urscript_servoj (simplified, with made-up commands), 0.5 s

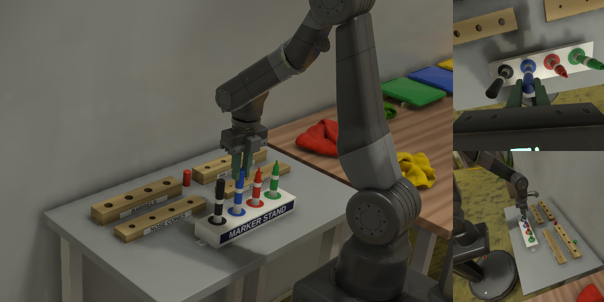R joints -6 29 103 0 48 15, 466 -21 150, 0 0 -100, -15 -99 0, 20. Torso joints 491. Base. Camera -517 1135 960, 60 -67 -44, -72 -69 8
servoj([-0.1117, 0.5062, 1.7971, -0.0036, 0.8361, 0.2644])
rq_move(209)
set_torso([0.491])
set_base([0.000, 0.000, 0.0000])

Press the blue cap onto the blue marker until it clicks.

servoj([-0.1114, 0.5117, 1.7995, -0.0035, 0.8299, 0.2637])
rq_move(234)
